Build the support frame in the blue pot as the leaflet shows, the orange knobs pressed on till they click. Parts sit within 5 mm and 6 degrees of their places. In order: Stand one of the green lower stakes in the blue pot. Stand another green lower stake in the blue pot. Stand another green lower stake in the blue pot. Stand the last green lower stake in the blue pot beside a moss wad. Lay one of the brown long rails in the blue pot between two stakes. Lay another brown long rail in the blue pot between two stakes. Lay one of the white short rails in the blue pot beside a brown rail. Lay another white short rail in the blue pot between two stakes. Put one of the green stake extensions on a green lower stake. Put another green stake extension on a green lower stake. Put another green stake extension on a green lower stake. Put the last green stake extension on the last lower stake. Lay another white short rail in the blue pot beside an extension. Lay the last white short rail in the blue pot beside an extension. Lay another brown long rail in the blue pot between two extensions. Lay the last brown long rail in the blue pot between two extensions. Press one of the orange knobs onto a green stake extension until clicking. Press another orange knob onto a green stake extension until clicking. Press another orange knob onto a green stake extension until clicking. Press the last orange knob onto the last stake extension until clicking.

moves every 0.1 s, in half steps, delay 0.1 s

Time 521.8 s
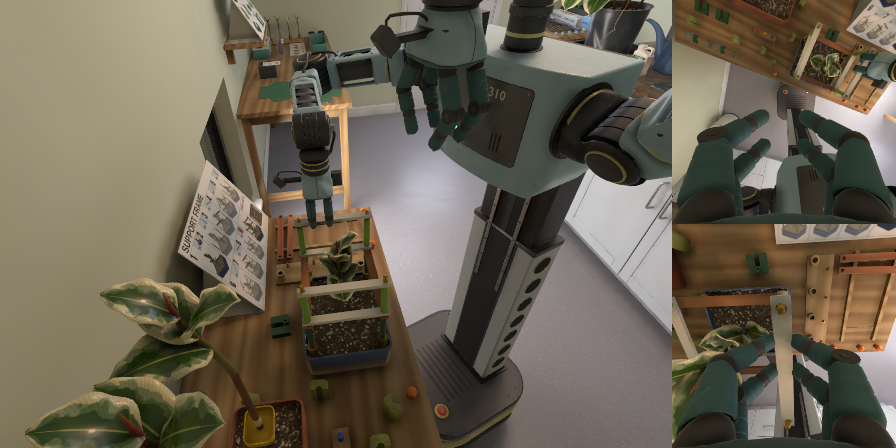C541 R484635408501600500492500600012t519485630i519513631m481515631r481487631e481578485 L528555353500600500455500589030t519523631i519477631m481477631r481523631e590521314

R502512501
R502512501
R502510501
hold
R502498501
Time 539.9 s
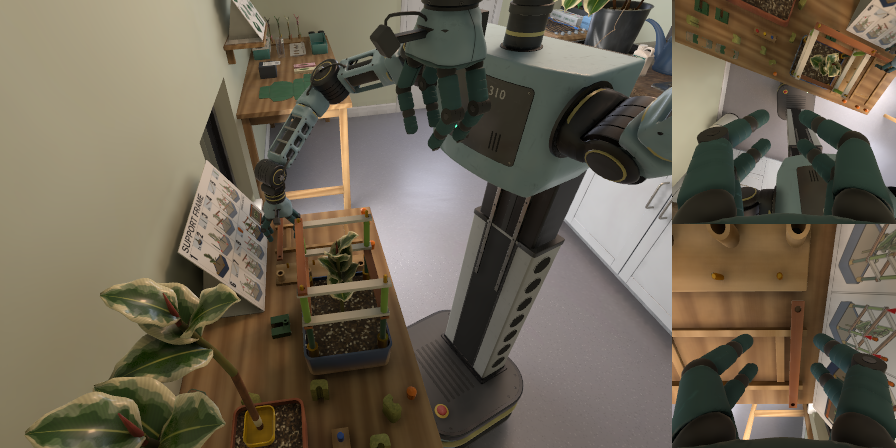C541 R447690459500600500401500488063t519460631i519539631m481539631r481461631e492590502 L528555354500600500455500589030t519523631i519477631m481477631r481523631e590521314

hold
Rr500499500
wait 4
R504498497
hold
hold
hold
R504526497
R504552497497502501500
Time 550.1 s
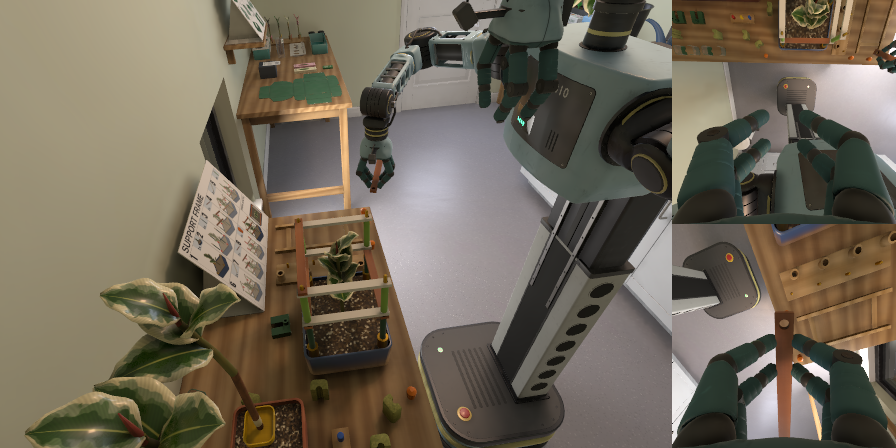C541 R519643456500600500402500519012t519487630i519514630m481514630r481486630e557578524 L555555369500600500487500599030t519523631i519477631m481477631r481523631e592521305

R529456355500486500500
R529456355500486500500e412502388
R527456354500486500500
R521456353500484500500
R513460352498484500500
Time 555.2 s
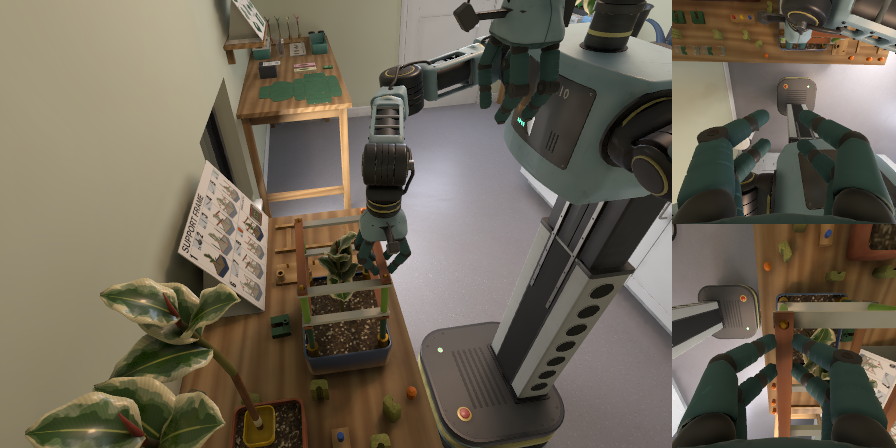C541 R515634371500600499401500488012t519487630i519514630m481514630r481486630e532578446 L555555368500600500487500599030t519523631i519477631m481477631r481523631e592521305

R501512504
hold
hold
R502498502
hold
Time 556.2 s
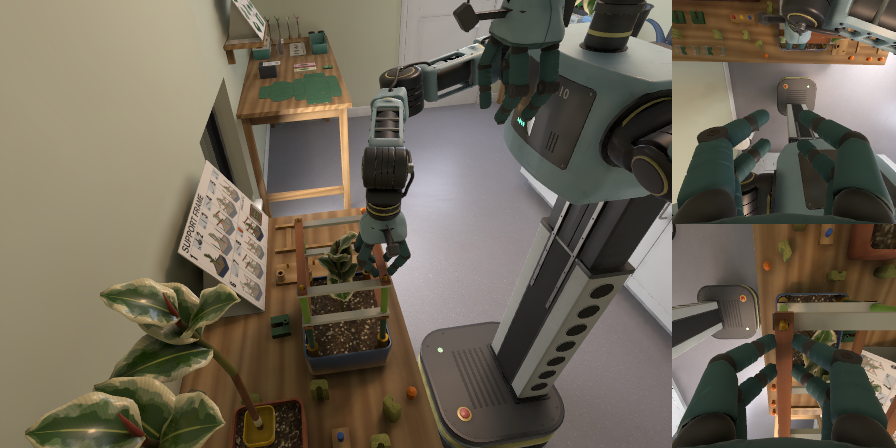C541 R515635371500600499401500488012t519486630i519514630m481514630r481486630e532578446 L555555368500600500487500599030t519523631i519477631m481477631r481523631e592521305

R502498502t500501500i500498500m500498500r500501500 L556472501
R504496502t500498500i500502500m500502500r500498500 L578462508e521500493
R504496502t500496500i500504500m500504500r500496500 L581462515e515498496
Rt500493500i500507500m500507500r500494500 L564470516
R501492504t500492500i500507500m500508500r500493500 L543478514
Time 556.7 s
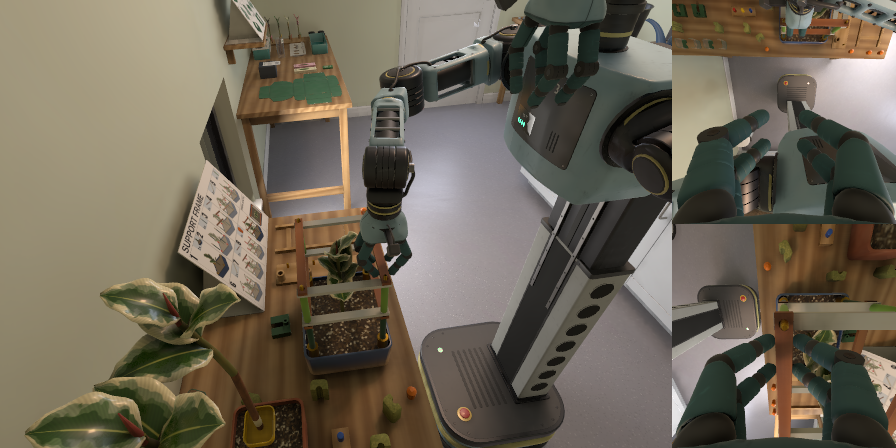C541 R515635371500600499401500488018t519483630i519517631m481517631r481483630e532578446 L566549369500600500487500599030t519523631i519477631m481477631r481523631e595521304

R501478504t500495500m500505500 L523488509
R507460507500502500500
R527452522502514500500t500500501m500501500
R551452543506528501500
R575460576508546499500 L503498504
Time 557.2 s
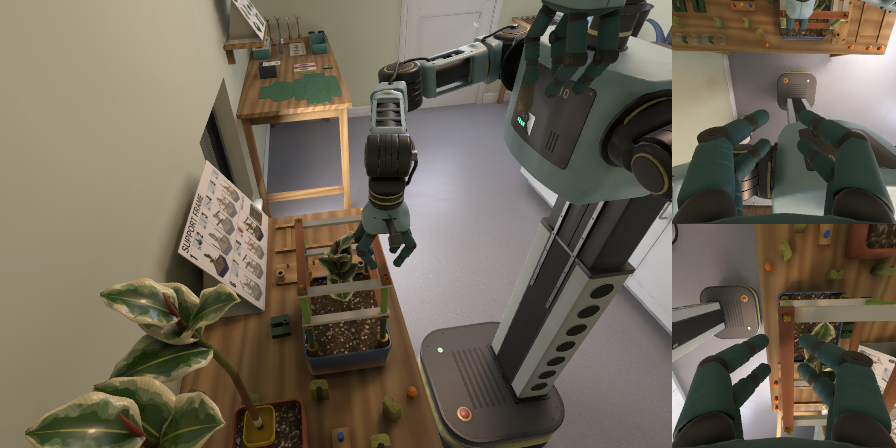C541 R517629372500600499400500492031t519477631i519524631m481523631r481477631e532576447 L570547370500600500487500599030t519523631i519477631m481477631r481523631e596520304

R590470602510560499500
R590486627512570498500
R580506642515574496500t500499500
R557528649515576494500
R535550650513578492500
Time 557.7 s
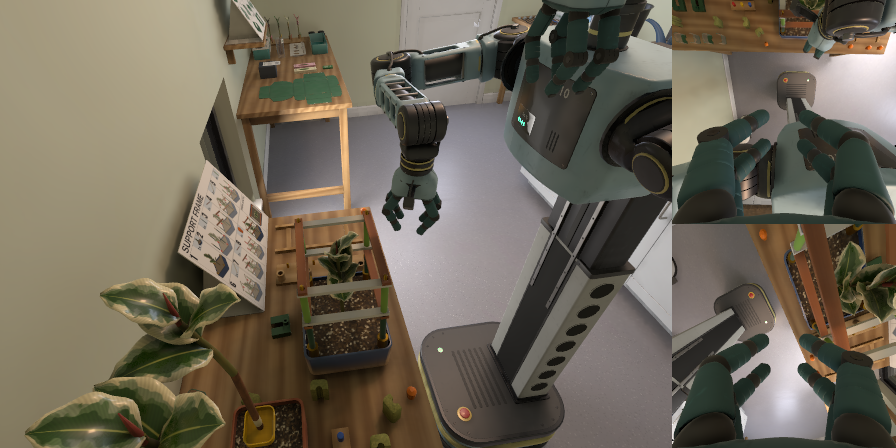C541 R533625394501600506406499533031t519477631i519524631m481523631r481477631e528576464 L570547370500600500487500599030t519523631i519477631m481477631r481523631e596520304

R509570648513580490500
R489584644512582487500
R474594638512582487500
R465602631512582487500
R458608622510582487500
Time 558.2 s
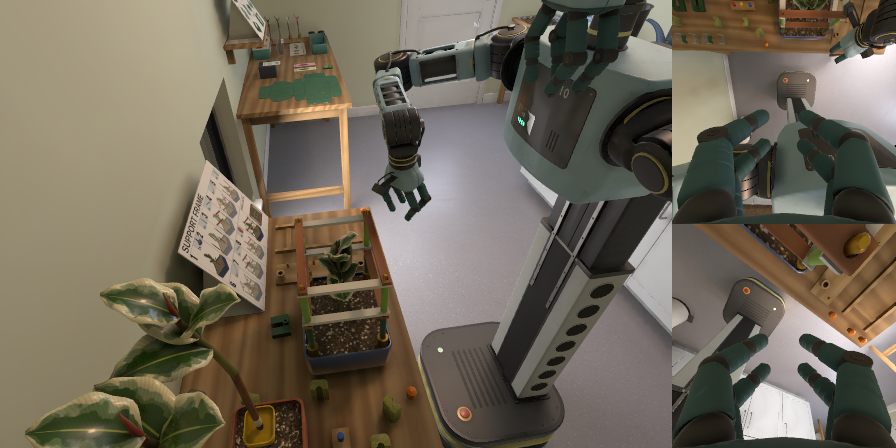C541 R533640422513599509437501578032t519476631i519524631m481523631r481477631e533583491 L570547370500600500487500599030t519523631i519477631m481477631r481523631e596520304

R455614617508584487500
R455620611506584487500
R456624607506584489500
R461630600504582488500
R468632593502582488500
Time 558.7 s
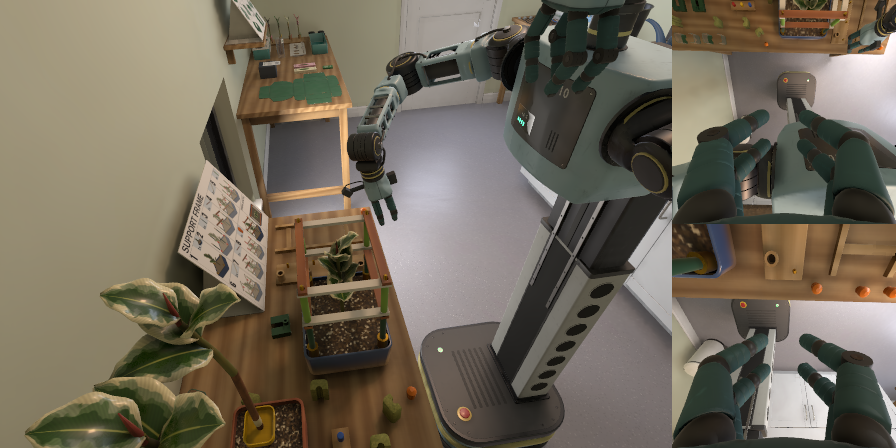C541 R524664445527596502491500600032t519476631i519524631m481523631r481477631e544590507 L570547370500600500487500599030t519523631i519477631m481477631r481523631e596520304

R478622576499574490500
R490606559499562492500
R497576538499544496500
R501550522498528498500
R503526510
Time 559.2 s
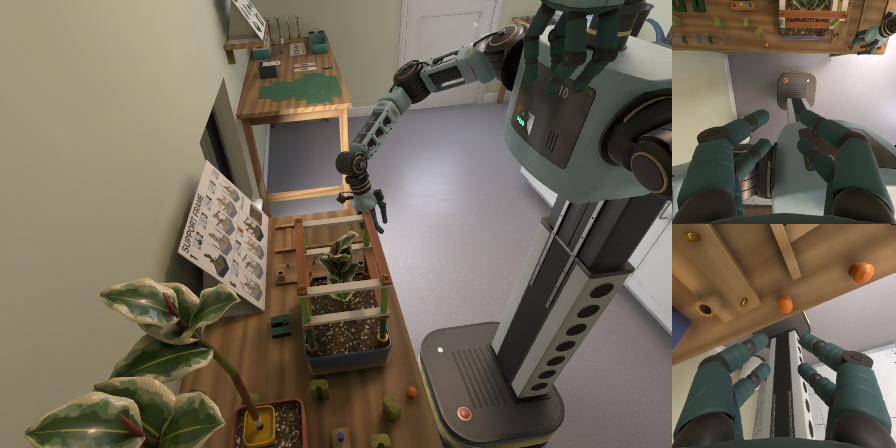C541 R521686458532594488535499594032t519476631i519524631m481523631r481477631e550597511 L570547371500600500487500599030t519523631i519477631m481477631r481523631e596520304

R503512504500506500500
hold
hold
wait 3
R501498496
R501498494
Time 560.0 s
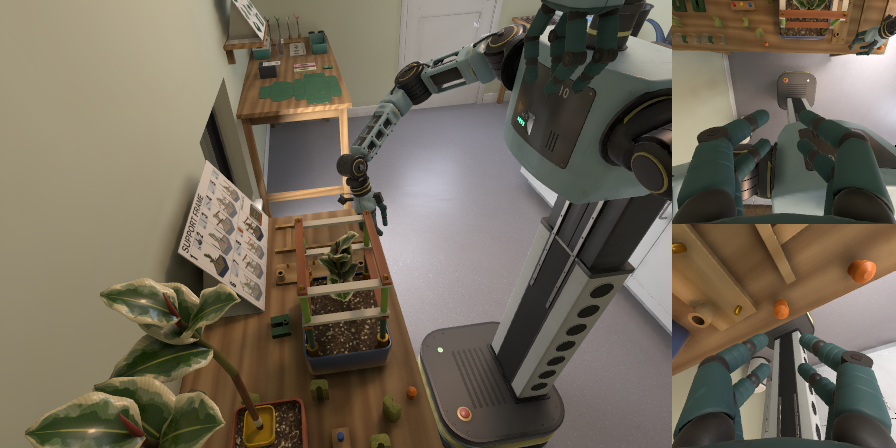C541 R521688459532594487539499592032t519476631i519524631m481523631r481477631e551598511 L570547370500600500487500599030t519523631i519477631m481477631r481523631e596520304

hold
hold
hold
R502526498500502502500
R502552496
R502574496
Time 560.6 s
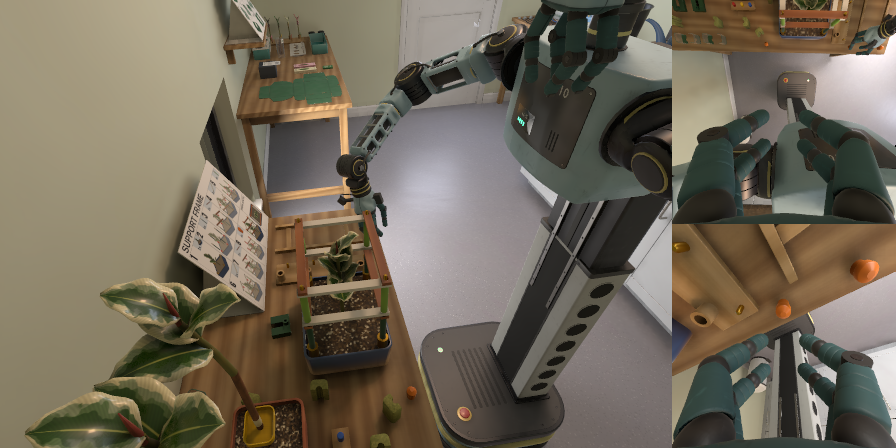C541 R521689458532594487539500592032t519476631i519524631m481523631r481477631e551598510 L570547370500600500487500599030t519523631i519477631m481477631r481523631e596520304

R501576496
R500562498
R502542500
R502522500
hold
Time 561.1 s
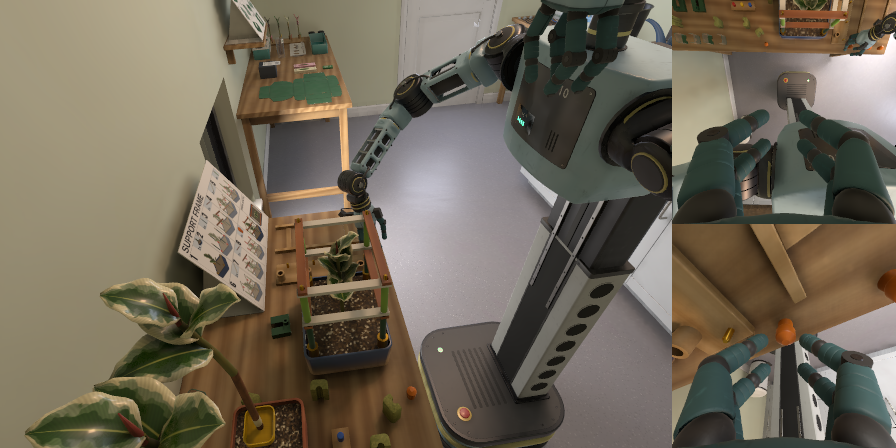C541 R520702457532594487540500592032t519476631i519524631m481523631r481477631e550605504 L570547370500600500487500599030t519523631i519477631m481477631r481523631e596520304

R502502500
hold
hold
Rt500512500i500489501m500489501r500511501
R500498498
Rt500506499i500494500m500495500r500505500
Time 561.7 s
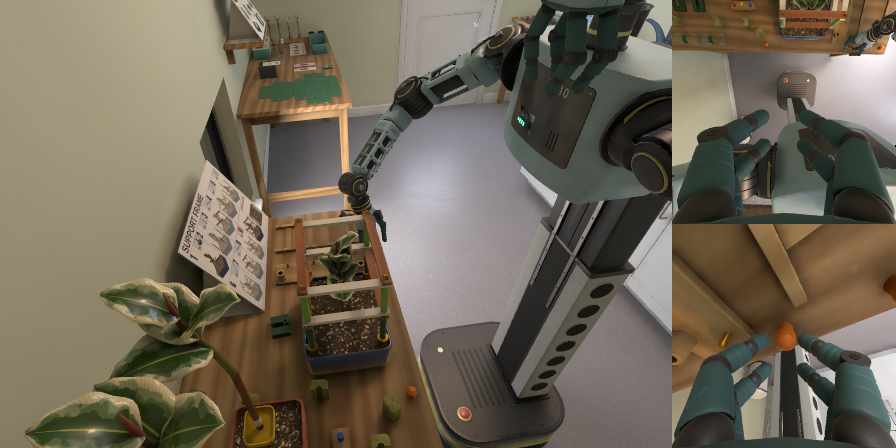C541 R521703457531594487540500592023t519481632i519520631m481520631r481480631e551605504 L570547370500600500487500599030t519523631i519477631m481477631r481523631e596520304

Rt500507496i500488495m500489495r500511495
Rt500516492i500473486m500477488r500523488
Rt500525487i500463477m500467479r500533479
hold
R502500500t500525487i500463477r500524484
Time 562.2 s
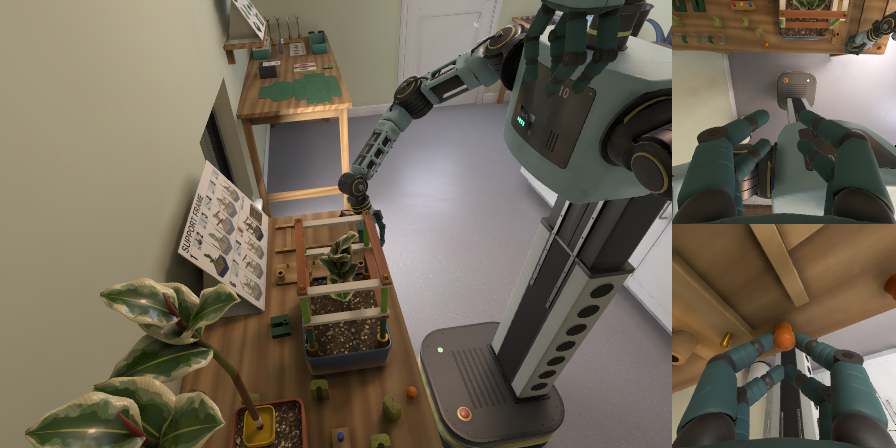C541 R520703457531594487540500592015t519485630i519516631m481505627r481495626e550605503 L570547370500600500487500599030t519523631i519477631m481477631r481523631e596520304

Rm500476484
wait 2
R502494500
R502476500500502500500
R500452500500508500500
R495424491500524500500
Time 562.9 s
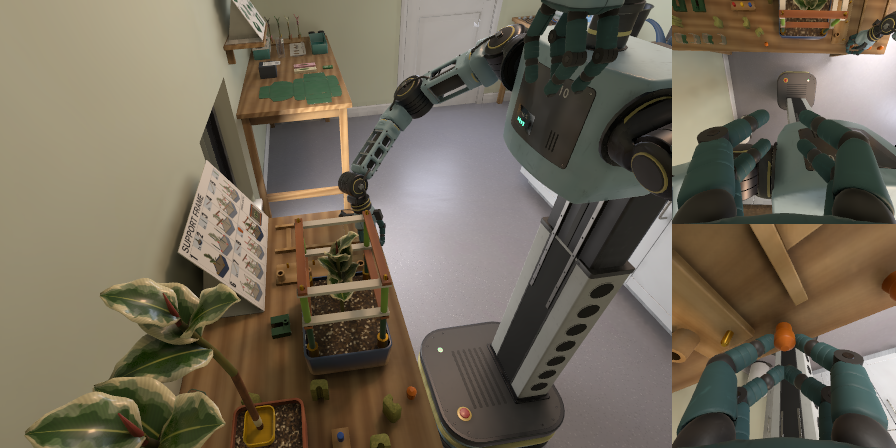C541 R520702457531594487540500592014t519485630i519516631m481505627r481495626e550605504 L570547370500600500487500599030t519523631i519477631m481477631r481523631e596520304

R488406480500544500500
R474388464498566500500
R462376453498582500500
R447368445498590500500
R439366442498592500500
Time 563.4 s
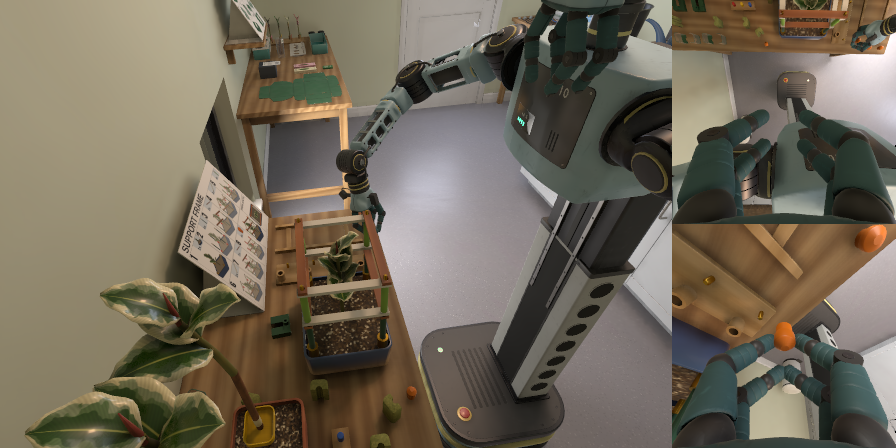C541 R516682452523594476571501571014t519485630i519516631m481505627r481495626e552597512 L570547371500600500487500599030t519523631i519477631m481477631r481523631e596520304

R431368441498594500500
R427370442498594498500e478462497
R419374441498592498500
R415378439498590500500
R410386432498590500500
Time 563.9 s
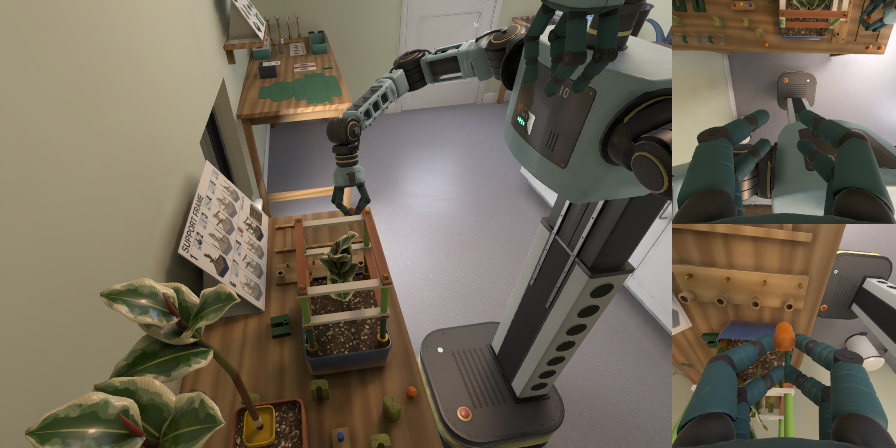C541 R500656440505594467599500514014t519485630i519516631m481505627r481495626e550590514 L570547371500600500487500599030t519523631i519477631m481477631r481523631e596520304

R409390428498590500500
R405396421498590500500
R404402415498588502500
R405406411500586502500
R409412410500580502500
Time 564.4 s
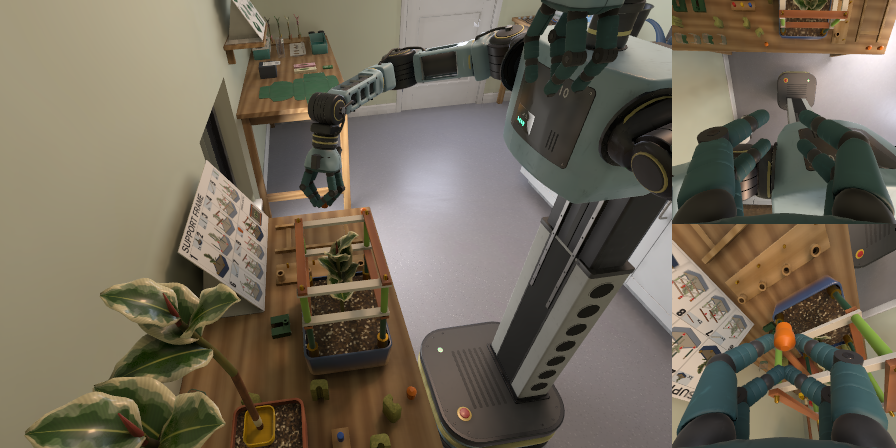C541 R480635425485594469589500455014t519485630i519516631m481505627r481495626e539584503 L570547370500600500487500599030t519523631i519477631m481477631r481523631e596520304

R420424417500570502500t500524488i500463476
R435440429500556502500
R454458450500540502500
R472474468500524502500
R486486486500514502500
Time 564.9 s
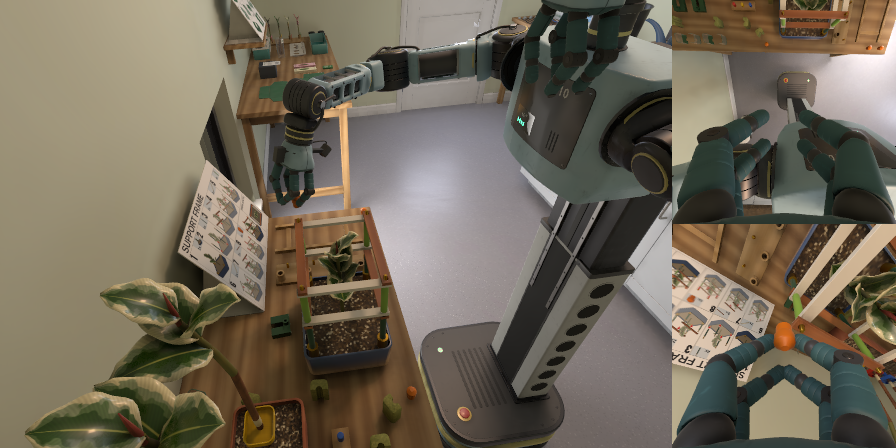C541 R466622411474594479563500422014t519485630i519516631m481505627r481495626e530578482 L570547370500600500487500599030t519523631i519477631m481477631r481523631e596520304

hold
R498498500
hold
hold
hold
R504498501
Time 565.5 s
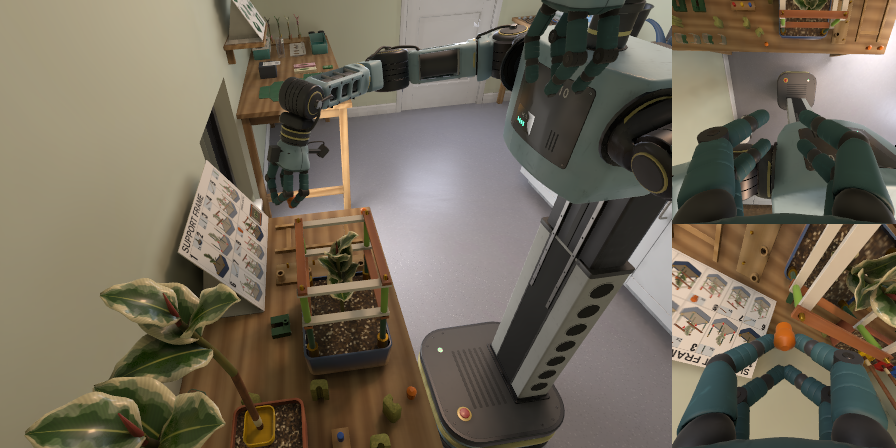C541 R464621409472594480560500420014t519485630i519516631m481505627r481495626e529577478 L570547370500600500487500599030t519523631i519477631m481477631r481523631e596520304

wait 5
R502500502
R503500504
hold
R504498502
hold
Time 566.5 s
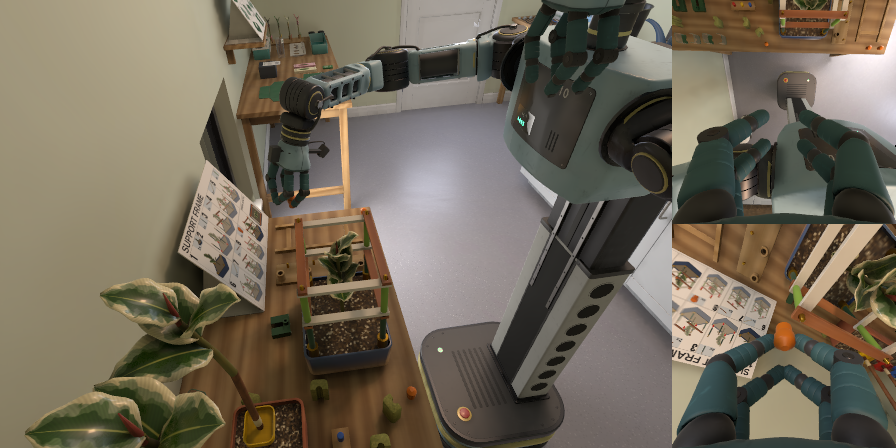C541 R464621409472594480560500420014t519485630i519516631m481505627r481495626e529577479 L570547370500600500487500599030t519523631i519477631m481477631r481523631e596520304

R502498500
hold
R507502493498500500500
R517508478494500499500
R522514469492500499500t500523489i500462475
R520518472492500499500
R514516484
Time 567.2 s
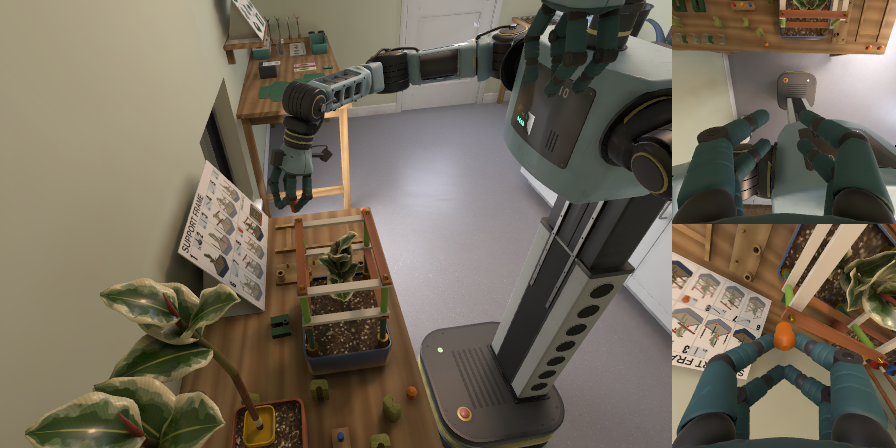C541 R466622406473593477560498420014t519485630i519516631m481505627r481495626e529578478 L570547370500600500487500599030t519523631i519477631m481477631r481523631e596520304

hold
R504506499
hold
hold
hold
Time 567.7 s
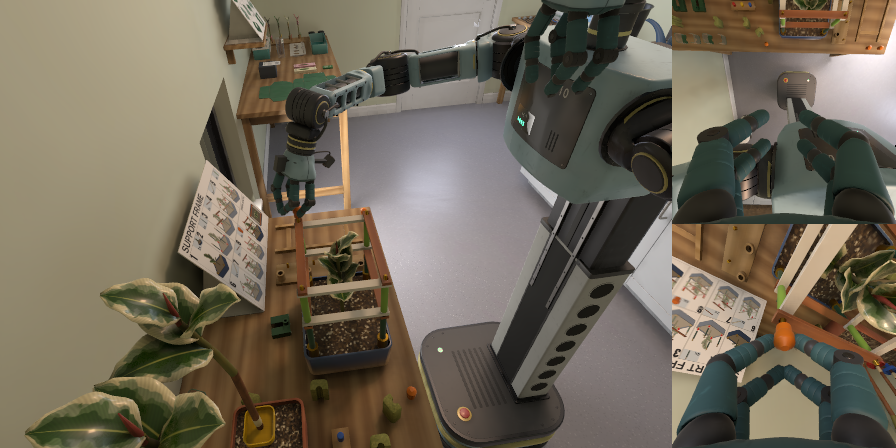C541 R467624404473593476560496420014t519485630i519516631m481505627r481495626e529579478 L570547370500600500487500599030t519523631i519477631m481477631r481523631e596520304

hold
R502500500
R502504500
R504508502
R504510502
R504510502
R502510500
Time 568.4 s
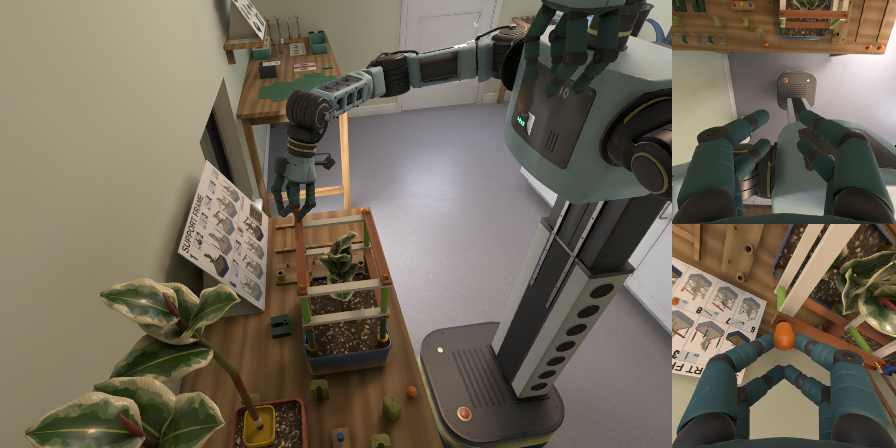C541 R467626404473593476560496420014t519485630i519516631m481505627r481495626e529580478 L570547370500600500487500599030t519523631i519477631m481477631r481523631e596520304

R502510500
R502510500
hold
hold
hold
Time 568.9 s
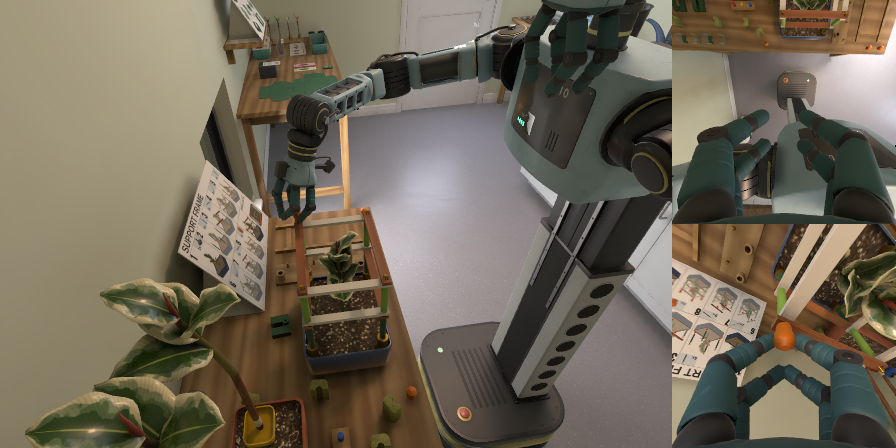C541 R467628404473593476560496420014t519485630i519516631m481505627r481495626e530581478 L570547370500600500487500599030t519523631i519477631m481477631r481523631e596520304

hold
R502504502
R502510502
R502514502
R502518502
R502522500
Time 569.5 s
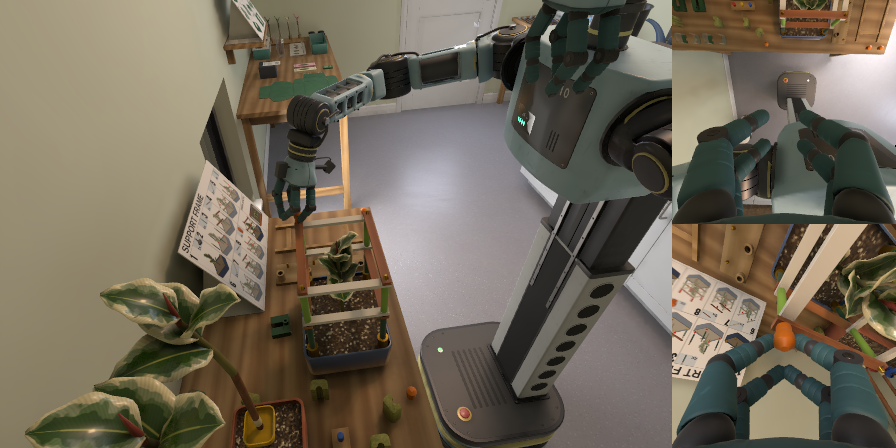C541 R467628404473593476560496420014t519485630i519516630m481505627r481495626e530581478 L570547370500600500487500599030t519523631i519477631m481477631r481523631e596520304

R502526500
R500530502
R500532502t500525487i500464477
R500538502
R498500502
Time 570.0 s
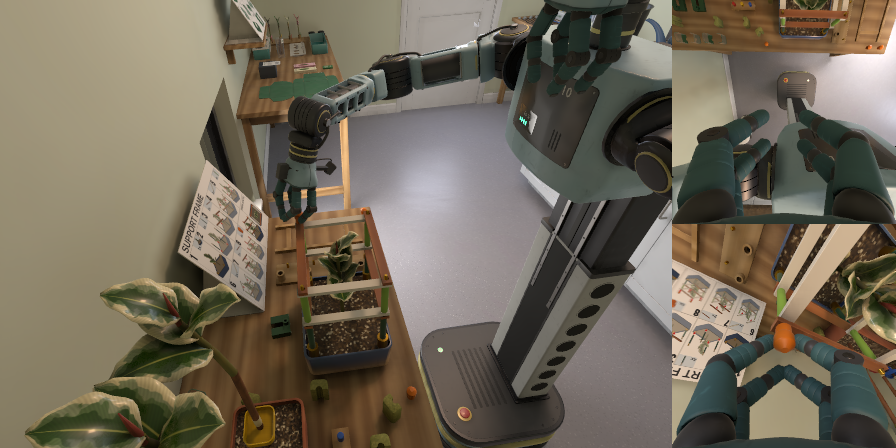C541 R467629404473593476560497420014t518486630i519516630m481505627r481495626e530581477 L571547370500600500487500599030t519523631i519477631m481477631r481523631e596520304

hold
hold
hold
hold
hold
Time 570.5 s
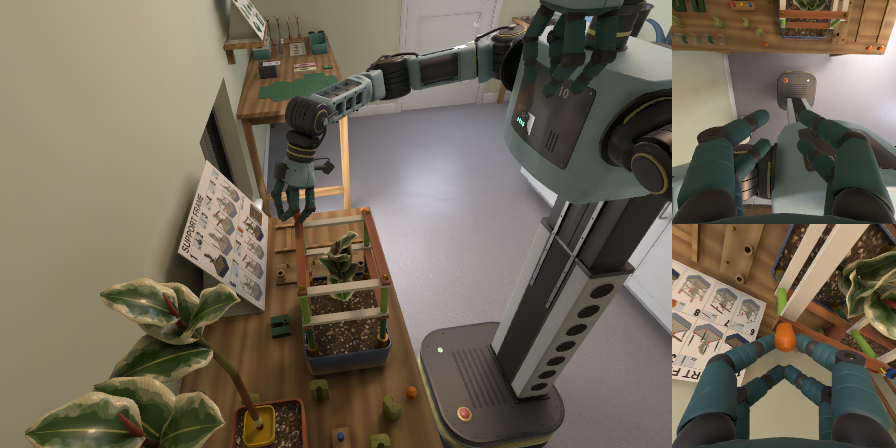C541 R467628404474593476560496420014t518486629i519517630m481505627r481495626e530581477 L569547370500600500487500599030t519523631i519477631m481477631r481523631e596520304

R506500501t500514494i500478490m500486492r500514492
Rt500501499i500498499m500499499r500501499
R502498500t500498500i500502500m500502500r500498500
Rt500496500i500504500m500504500r500496500
R502496502t500494500i500506500m500509501r500491501
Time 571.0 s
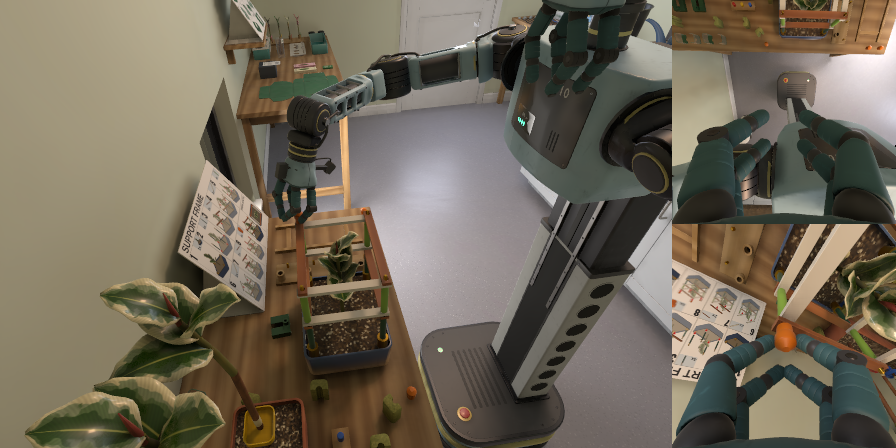C541 R467628404473593476560496420018t518485629i519519630m481507627r481493627e530581477 L570547370500600500487500599030t519523631i519477631m481477631r481523631e596520304

R502492502t500492502i500507501m500512503r500488503
R504474502t500495501i500503500m500512503r500488503
R506456503i500500501m500509503r500491503
R515454512500494500500m500506502r500494502
R529464526500484500500r500496501
